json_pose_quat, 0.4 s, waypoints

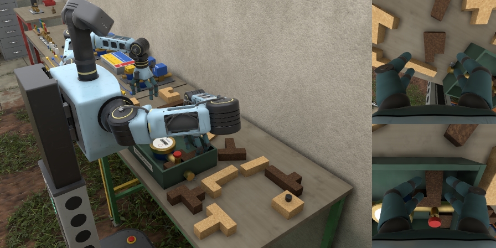R 385 -123 867, 0 0 -100, 2 -100 0, 45, tips 19 -30 131, 19 31 131, -19 30 131, -19 -30 131. L 366 264 960, 0 0 -100, 41 -91 0, 84, tips 19 50 131, 19 -50 131, -19 -50 132, -19 50 131. Base. Camera -221 -1021 1660, 45 72 -53, 84 -55 -3
{"right": {"position": [0.385, -0.123, 0.867], "rotation": [0.000, 1.000, 0.008, -0.001], "gripper": 0.045, "thumb": [0.019, -0.030, 0.131], "index": [0.019, 0.031, 0.131], "middle": [-0.019, 0.030, 0.131], "ring": [-0.019, -0.030, 0.131]}, "left": {"position": [0.366, 0.264, 0.960], "rotation": [0.000, -0.978, -0.210, 0.000], "gripper": 0.084, "thumb": [0.019, 0.050, 0.131], "index": [0.019, -0.050, 0.131], "middle": [-0.019, -0.050, 0.132], "ring": [-0.019, 0.050, 0.131]}, "base": [0.000, 0.000, 0.000]}

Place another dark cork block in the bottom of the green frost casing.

{"right": {"position": [0.384, -0.123, 0.919], "rotation": [0.001, 1.000, 0.008, -0.002], "thumb": [0.019, -0.031, 0.131], "middle": [-0.019, 0.031, 0.131], "ring": [-0.019, -0.031, 0.131]}, "left": {"position": [0.365, 0.264, 0.961], "rotation": [0.001, -0.978, -0.210, -0.001], "gripper": 0.085, "index": [0.019, -0.051, 0.132], "middle": [-0.019, -0.050, 0.131], "ring": [-0.019, 0.050, 0.132]}}
